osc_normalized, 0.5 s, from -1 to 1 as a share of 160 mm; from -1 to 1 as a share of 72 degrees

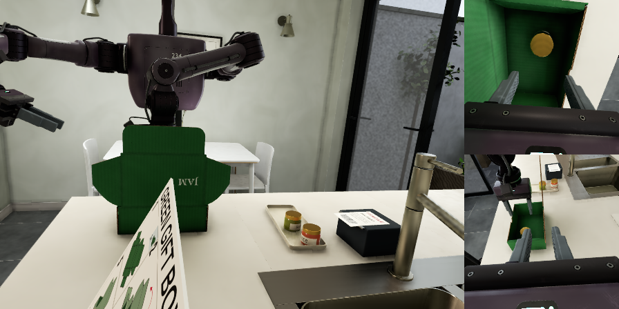R 577 -246 279, 0 91 -42, 100 0 0, 30. L 491 -9 127, 1 0 -100, -100 0 -1, 69. Base. Camera 1302 9 388, -95 21 -22, 20 98 7

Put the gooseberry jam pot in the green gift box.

[-0.001, 0.004, 0.001, 0.000, 0.000, 0.000, 0.45, -0.045, 0.735, -0.001, -0.001, -0.001, 0.000, -0.27, 0.000, 0.000, 0.000]
